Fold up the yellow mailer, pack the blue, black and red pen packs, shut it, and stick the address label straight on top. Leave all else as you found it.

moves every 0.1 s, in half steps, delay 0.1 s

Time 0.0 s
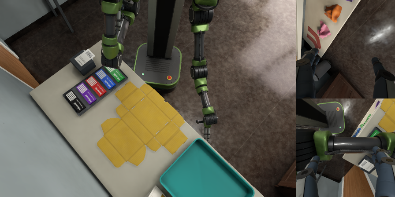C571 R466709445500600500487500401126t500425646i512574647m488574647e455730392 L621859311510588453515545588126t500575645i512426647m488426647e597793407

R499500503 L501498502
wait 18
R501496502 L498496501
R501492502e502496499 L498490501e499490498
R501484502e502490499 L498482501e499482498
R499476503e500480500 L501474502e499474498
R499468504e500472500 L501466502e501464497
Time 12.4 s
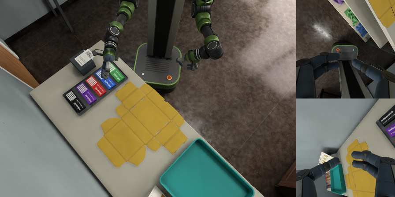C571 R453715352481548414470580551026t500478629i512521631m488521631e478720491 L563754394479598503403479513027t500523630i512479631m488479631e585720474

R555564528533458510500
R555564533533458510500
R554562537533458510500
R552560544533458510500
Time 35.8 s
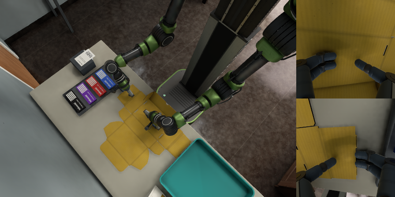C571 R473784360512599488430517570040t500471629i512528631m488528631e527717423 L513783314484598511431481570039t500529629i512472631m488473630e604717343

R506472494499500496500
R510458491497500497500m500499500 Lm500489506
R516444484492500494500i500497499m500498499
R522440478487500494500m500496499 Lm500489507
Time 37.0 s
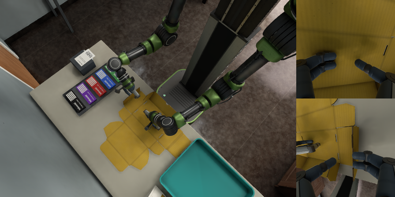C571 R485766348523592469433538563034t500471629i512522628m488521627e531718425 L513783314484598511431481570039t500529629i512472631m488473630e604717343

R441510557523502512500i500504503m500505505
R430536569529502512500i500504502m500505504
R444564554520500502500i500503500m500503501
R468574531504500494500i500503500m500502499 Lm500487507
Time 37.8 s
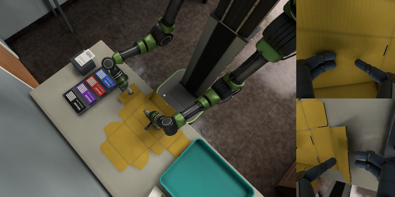C571 R474777359522595478433531567040t500471629i512528631m488528631e525717423 L513783314484598511431481570039t500529629i512472631m488472630e604717343

hold
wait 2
R507514489494500496500 Lm500487508
R515526481491500490500
R532524462487500487500 Lm500486508
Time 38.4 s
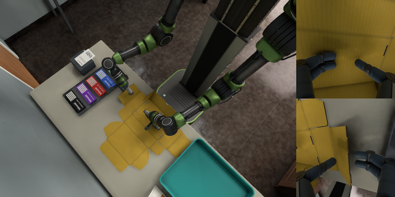C571 R475779358523595477433533567040t500471629i512528631m488528631e525717423 L513783314484598511431481570039t500529629i512472631m488472630e604717343

R543508452487500487500
R542480455485500492500
R535452465481500494500
R531428471479500494500
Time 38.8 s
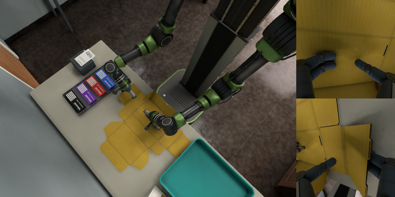C571 R481779352529591470435541564040t500471629i512528631m488528631e525717422 L513783314484598511431481570039t500529629i512472631m488472630e604717343

R534414468479498494500
R545412456483498499500
R558418445484498503500i500499499
R572432430487500506500
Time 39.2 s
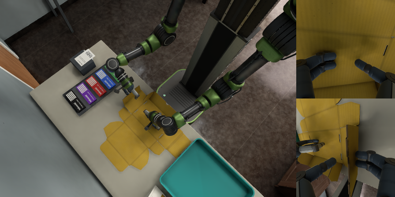C571 R487766346530587461436549559041t500471629i512529631m488529631e530718424 L513783314484598511431481570039t500529629i512472631m488472630e604717343

R582450421490500508500i500498499 Li500498501
R583472420490500508500i500499500 Lm500485507
R572486430492500509500m500498499
R535482465497502511500
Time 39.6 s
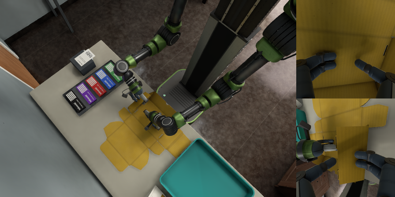C571 R499758334526586456433549556040t500471629i512527630m488529631e536719426 L513783314484598511431481570039t500529629i512472631m488472630e604717343

R495464504505504515500m500498500 Lm500485508
R460444532513506521500
R447430543514506525500
R456442533513504521500
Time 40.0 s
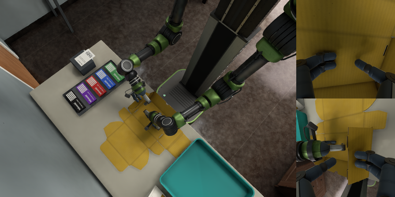C571 R498752334518589458430541559039t500471629i512527631m488527630e538719427 L513783314484598511431481570039t500529629i512472631m488472630e604717343

hold
Rm500500501
Rm500501500 Lm500484508
R498500501500500500500m500501500
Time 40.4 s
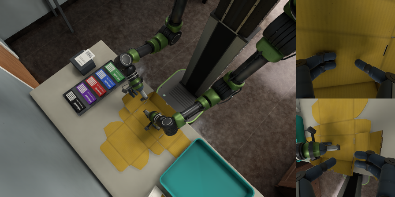C571 R494746338510592462428533561039t500471629i512527631m488527631e537719427 L513783314484598511431481570039t500529629i512472631m488472630e604717343

hold
hold
R520520464511502503500 L505500503
R539542431525504505500 L505480496
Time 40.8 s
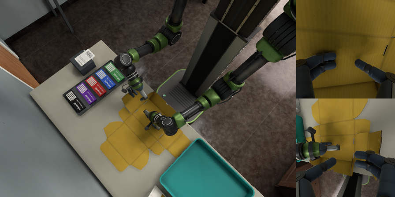C571 R493747338510592462429533561040t500471629i512527631m488528631e537719427 L513783314484598511431481570039t500529629i512472631m488472630e604717343

R547570411533506506500 L516472465503502501500i500499500
R544584416533506506500 L527474426i500501499
R533574447525504505500 L534478397502500499500i500502499m500493501
R520554477513502502500 L538482385501500497500m500506496
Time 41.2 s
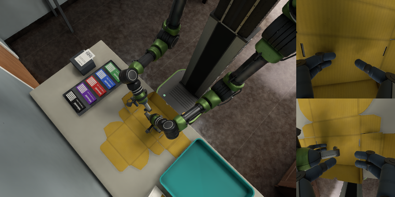C571 R500758326507597478430520568040t500471629i512527631m488528631e535718420 L515780308484598512431480570047t500529629i512471631m488458638e604717342

R508536499 L538482383m500513494
R503526510501500497500 L537484381499500496500m500512494
R501524510 L537484381499500496500m500508496
R501522510 L538490383498500494500
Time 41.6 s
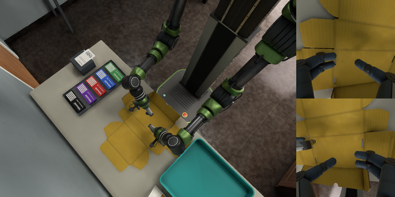C571 R501764324507598482430518569040t500471629i512527631m488528631e534717418 L521777289485598513431481570041t500529629i512472631m488470632e601714333

R502524508499500498500 L537510393
R503522510499500498500 L533532414
R501522510 L522544445499502498500
R501522510499500498500 L511542475
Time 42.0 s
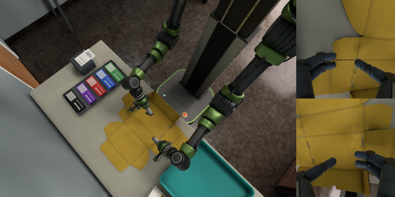C571 R501767326508598482430518569040t500471629i512527631m488528631e535718418 L526779273487598513431482570040t500529629i512472631m488472631e597710322

R501522510 L496528501
R501522510501500497500 L485516519
R501522510501500497500 L474504536
R501522510 L467500547
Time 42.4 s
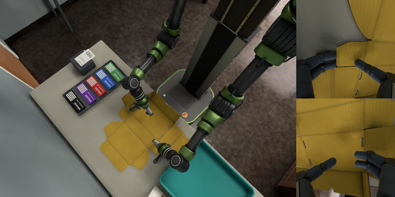C571 R502771327509598482430519569040t500471629i512527631m488528631e535718419 L526784272488598512431483571039t500529629i512472631m488472631e595707319

R501522510499500498500 L463500556
R501522510499500498500 L460500559
R501522510 L461500561
R501522510499500498500 L462500559
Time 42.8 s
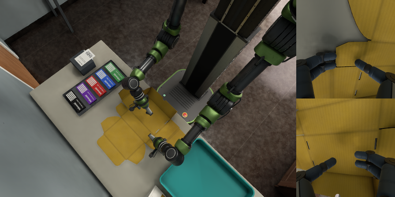C571 R502775328510598483430520569040t500471629i512527631m488528631e535718420 L520784280488599512431483571039t500529629i512472631m488472630e594709323

R501522510501500497500 L471500545
R501524510
R502528506 L503492501
R501534504 L525482486
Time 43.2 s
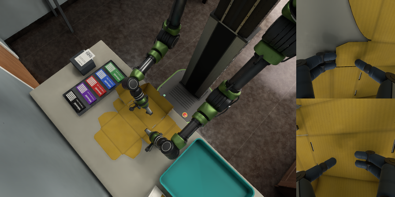C571 R502779330512598483431520569040t500471629i512527631m488528631e535718420 L515784286488599512431483571039t500529629i512472630m488472630e594710326

R501540502 L563470486
R501540502 L598462498
R503530501 L625458510
Ri500501501 L635458515
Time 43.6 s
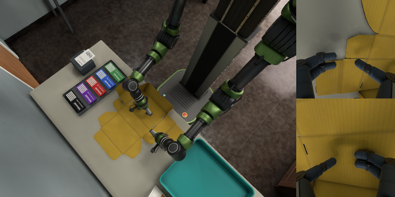C571 R501784330512598483431520569038t500471629i512526629m488526628e534718419 L525779285487598512431483571039t500529629i512472631m488472630e599712329

R504518501499500498500i500502502m500502503 L631470514
Ri500503503m500503504 L618484512
Rm500504505 L581494510
Ri500504504 L546498504
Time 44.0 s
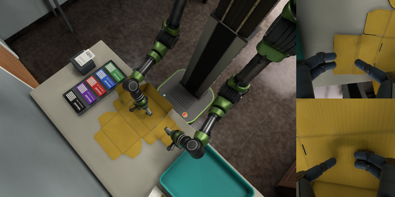C571 R501784330511598484431519570038t500471629i512526628m488526627e534718419 L545775287487598512431482570039t500529629i512472631m488472630e611717339

Rm500505506 L517500501
Ri500505504m500505506
Ri500505505m500505507
Rm500506507
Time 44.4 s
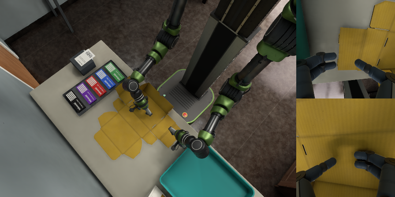C571 R501784330511598484431519570038t500471629i512526629m488526628e534718419 L549775288488598512431483570039t500529629i512472631m488472630e614718341

Ri500506505
Rm500506507
Rm500507507 L497500499
Ri500506504
hold
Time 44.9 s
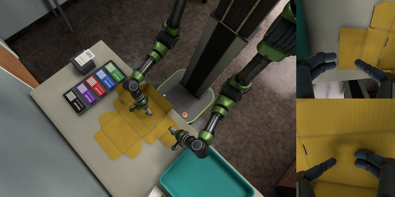C571 R501783330510598484431519570039t500471629i512527631m488527630e534718419 L549775288488598512431483570039t500529629i512472631m488472630e614718341

Rm500507506
R503522503i500507503m500508506
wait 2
L496526501
Ri500507503m500509507 L492550502500502500500
Ri500508503 L491560505
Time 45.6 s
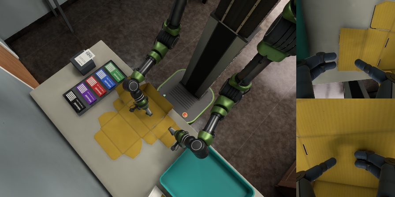C571 R501783330510598484431519570039t500471629i512527631m488527630e534718419 L549777288488598512431483570039t500529629i512472631m488472630e614718341

L493550504
R503522503 L495530504
Rm500510507
hold
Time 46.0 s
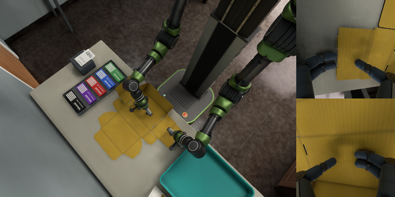C571 R501783330510598484431519570039t500471629i512527631m488527630e534718419 L548784288488598512432483571039t500529629i512472630m488472630e613718340

Ri500508503 L498504501
hold
Rm500510507
Ri500508503 L497504503
L492502507m500499501
L489502510
Rm500511507 L487502513
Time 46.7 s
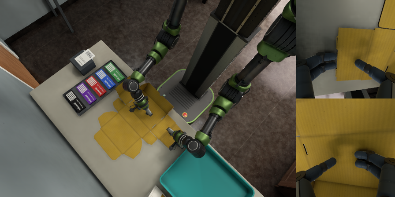C571 R501783329510598484431519570040t500471629i512528631m488527630e534718418 L547784288488599512432483571039t500529629i512472630m488472630e613718340

L490498509i500499501
L492492509
L492480509503500501500
L490466509i500503500m500503500
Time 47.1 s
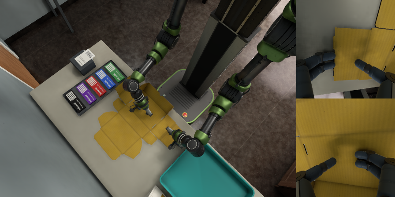C571 R502783329510598484431519570040t500471629i512528631m488528630e534718418 L546784289488599512432483571042t500529629i512470631m488470631e613718340

L488452514506500504500i500504499
Rm500510508 L481442521508500510500i500506499m500506499
L474440530509500514500i500507498m500507498
L464444539510500518500i500508498m500508498
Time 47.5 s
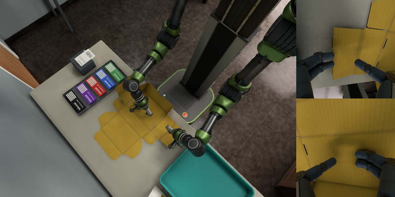C571 R502783329510598484431518570041t500471629i512529631m488528630e534718418 L545777290486598514432480571044t500529629i512467632m488467632e613718341

Ri500506502 L457454548510502518500i500510497m500510497
L450468554512502519500m500511498
L449484557515502520500i500510498m500510499
L453498551519502525500
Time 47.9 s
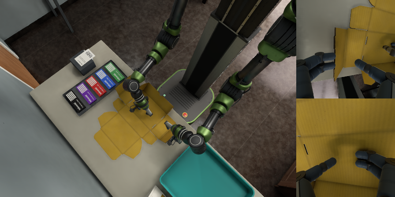C571 R502783329510598484431518570041t500471629i512529631m488528631e534717418 L540768296477596518434472570039t500529629i512473629m488473628e614718343

Ri500505502 L477500526i500501501m500501503
Rm500511507 L513490487501500502500i500498502m500497504
Ri500504502m500512507 L545496452491498484500i500496502m500494504
L565522428486498471500i500495502m500493504
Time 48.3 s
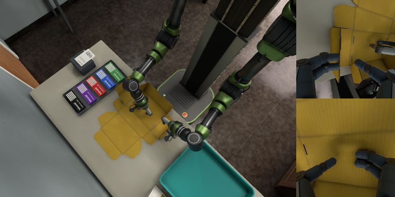C571 R501783330511598484431519570040t500471629i512529631m488527631e534718419 L535766301469592524438461568032t500529629i512479629m488480628e615719344

L560552432492498475500i500495501m500494503
Rm500512506 L540572455503500489500m500496501
Rm500513506 L519568479506500500500m500498499
Ri500503501
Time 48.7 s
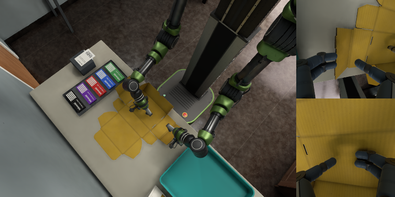C571 R501783330511598484431519570040t500471629i512529631m488527631e534718419 L544772291480596519433472569038t500529629i512473630m488473632e613718340

hold
Ri500502502 L500506500
Rm500513507 L500502500500500500500
Ri500501502
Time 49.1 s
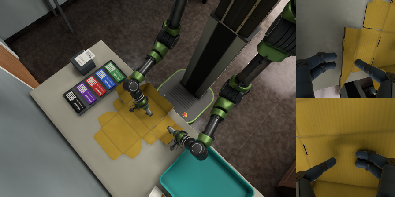C571 R501783329510598484431519570041t500471629i512530631m488527630e534718419 L545778290478595522434469569039t500529629i512473630m488472631e613718339

hold
L496502501503500501500
Ri500500502 L492514507506500504500
Rm500514507 L484526516511500509500
L469524533512502511500
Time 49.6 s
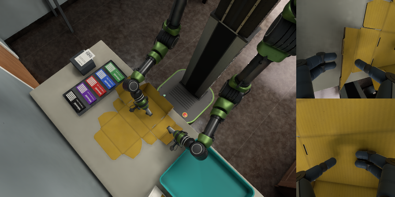C571 R501783330510598484431519570040t500471629i512529631m488527630e534718419 L545779291477595523434467568039t500529629i512473630m488472631e613718339

Ri500499502 L456510546513500513500
L458480545509500514500
L467452536507500517500
Rm500515507 L472426530507500521500
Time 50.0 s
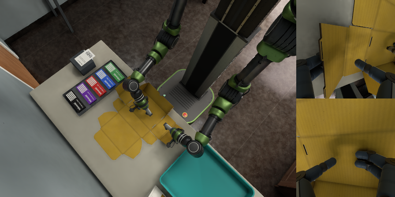C571 R501783330510598484431519570040t500471629i512529631m488527630e534718419 L539779297471591529437459566039t500529629i512472630m488472631e612718339

Ri500499502 L469414533505502522500
L459414547502502518500
Ri500498501 L446418560497502516500
Rm500516507 L432432575494500513500i500501500m500501500
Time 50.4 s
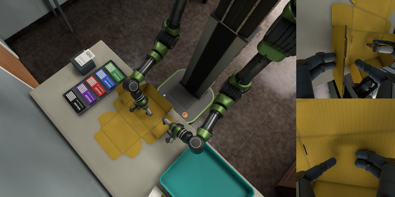C571 R501783330510598484431518570040t500471629i512529631m488527630e534718419 L533766303462587531442451566040t500529629i512471631m488471631e614718343

L424448584493500511500
L424472584493500511500m500502500
L433486572492500509500m500503500
Rm500516507 L467482536490498501500
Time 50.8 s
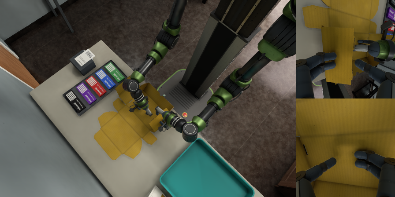C571 R501783329511598484431519570039t500471629i512527631m488527630e534718418 L522758315457586527445451568040t500529629i512472631m488471631e616719348

Ri500500501 L503466495485496494500
L531444460480494490500
Rm500517507 L541430445475494487500
L533444453479496488500
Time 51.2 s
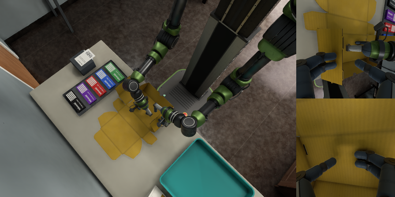C571 R501783329511598484431519570039t500471629i512527631m488527630e534718418 L522752315459589519443459571039t500529629i512472631m488473631e617719350

L519466473
Ri500501501 Lm500499500
L501496496497500499500
Rm500517507
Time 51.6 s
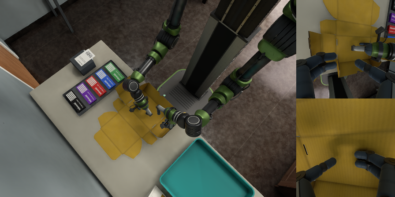C571 R501783329511598484431519570039t500471629i512527631m488527630e534718418 L525747310463592512440466573039t500529629i512472631m488473631e617719350

hold
R503510503t500505500i500495500m500499503 L489506478503500495500t500495500i500505500m500505500
R503488503m500496501 L471514438505498484500
R482470495t500505500i500495500m500495501 L455522399508498474500t500495500i500505500m500505500
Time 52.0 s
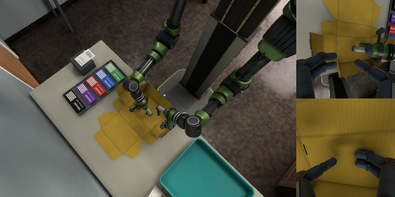C571 R501783330511598484431519570036t500473629i512526631m488527630e534718419 L525747308463592512440467573035t500527629i512474631m488475631e616719349

R443460479498500494500t500501500i500499500m500498500 L445526375508498468500t500498499i500502499m500502499
R402454464t500505498i500496498m500497498 L451544381507498470500t500493497i500506498m500506498
R380458459503500495500t500509496i500493497m500494497 L464572402505498475500t500498499i500502499m500502499
R374462476t500502499i500498499m500498499 L480604433500498481500t500494498i500504499m500504499
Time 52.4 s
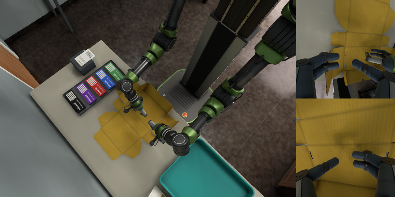C571 R492778326513598484431521570027t500478628i512521630m488523630e530716415 L517753290479596516434473571024t500521628i512480629m488480629e601714333

R377470508t500498502i500501501m500500501 L493626460496498489500t500502502i500499501m500498501
R383480546502502499500i500503502 L502614480496498493500
R391490579 L504576494495500497500
R397496598 L504536499i500499501
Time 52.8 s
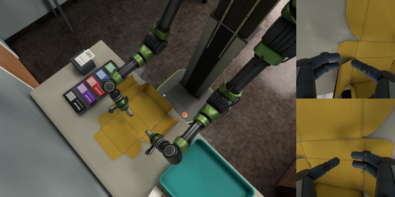C571 R472774327515598485432521570026t500478629i512520630m488521630e516710406 L515771283486598516432478570024t500521629i512480630m488479630e594710325

R402500605 L503512501
R420502591
R450502558
hold
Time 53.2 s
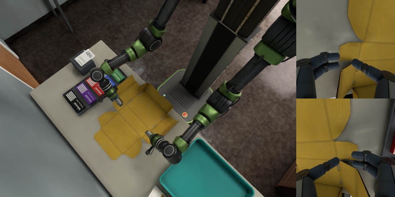C571 R457774342515598485432521570026t500478630i512521631m488521630e509709410 L515774283486598515432479571026t500522629i512479631m488479630e594709324

hold
R501498504
hold
hold
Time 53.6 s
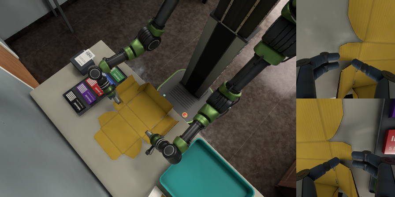C571 R456774344514598485432521570026t500478630i512521631m488521630e508708411 L515774282486598515432479571026t500522629i512479631m488479630e594709324

hold
hold
R503498503 L503498503
hold
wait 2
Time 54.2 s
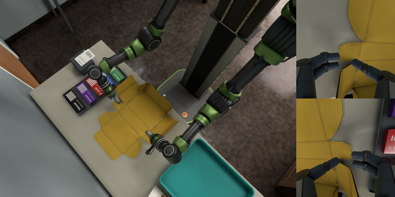C571 R456774344514598485432521570026t500478630i512521631m488521630e508708411 L516774283486598515432479570026t500522629i512479631m488479630e594710325

hold
R503528501 L500528500
R503554501 L500554500
R503566501 L501566502
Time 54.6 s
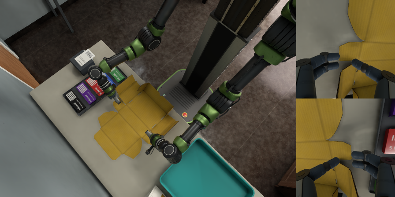C571 R456775345514598485432521571026t500478630i512521631m488521630e508708411 L516775283486598515432479571026t500522629i512479631m488479630e594710325

R502558499 L501556502
R504536499 L499534503
R505516496 L497516505
R509502495 L495504510
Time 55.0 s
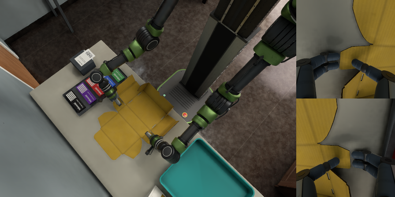C571 R456784344515598485432521571026t500478630i512521630m488521630e506707409 L515784283486598515432479570026t500522629i512479630m488479630e592708323

R512500492 L494500513
R512494492 L493494511
R509486495m500500501 L496486508m500500501
R507476496 L497476505
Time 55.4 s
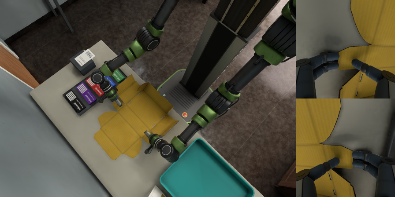C571 R457784343514598485432520571027t500478630i512522631m488522631e506707409 L514784284486598515432480571027t500522629i512478631m488478631e592708323

R509464495 L496464508m500502500
R513452489m500497499 L492452513
R522442484i500497499 L486442521i500503499m500503499
R529438474 L476438531i500504498
